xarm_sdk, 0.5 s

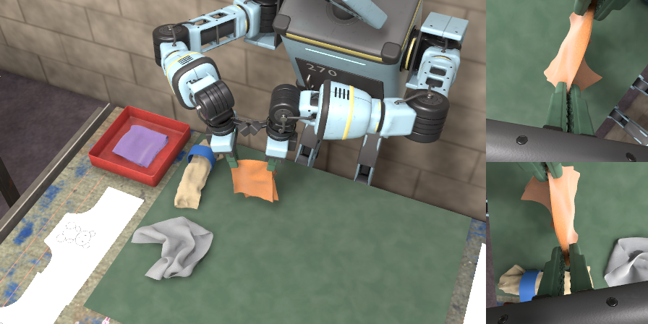R 550 -116 1034, -6 16 -99, 95 32 -1, 8. L 522 -27 1032, 5 -14 -99, -94 -33 0, 4. Base. Camera 1406 369 2158, -58 -31 -75, -44 90 -3
right.set_servo_cartesian([550.2, -116.5, 1034.5, -179.7, -9.7, 108.7])
right.set_gripper_position(63)
left.set_servo_cartesian([521.5, -27.0, 1032.2, 179.8, -8.4, -70.7])
left.set_gripper_position(30)
base.move(0.0, 0.0, 0.0)

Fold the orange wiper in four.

right.set_servo_cartesian([544.2, -144.6, 1050.3, -183.9, -9.8, 98.8])
right.set_gripper_position(32)
left.set_servo_cartesian([531.5, -50.8, 1048.1, 184.0, -9.4, -81.7])
left.set_gripper_position(0)
base.move(0.0, -0.1, 0.0)
